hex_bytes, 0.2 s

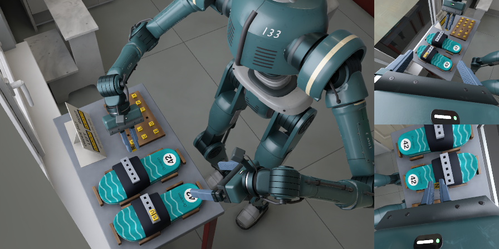R -159 1054 637, 24 86 -45, -88 0 -48, 14. L 65 885 441, -70 62 35, 61 26 75, 110. Base. Camera 1179, 1 83 56, 100 -1 0

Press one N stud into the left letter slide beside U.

9FB87792F7F480B806FF5800800800800800800000800800800
